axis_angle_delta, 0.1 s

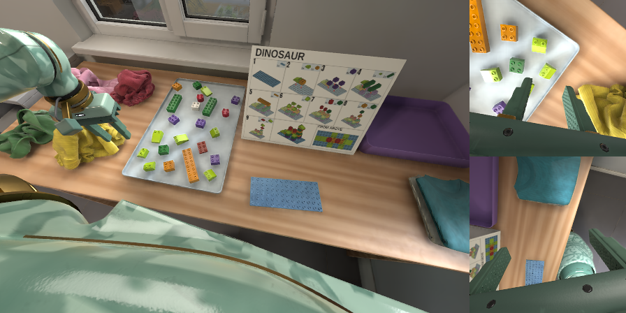R 416 -488 356, 0 0 -100, -85 -53 0, 110. L 323 417 153, 2 -1 -100, -45 90 -2, 44. Base. Camera 175 20 508, 46 15 -87, 31 -95 0

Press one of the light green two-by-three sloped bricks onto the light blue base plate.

right position: 0.0 0.0 0.0; rotation: -0.80 0.58 0.11 0.1
left position: 0.0 0.0 0.0
base: 0.9 4.2 -6.2
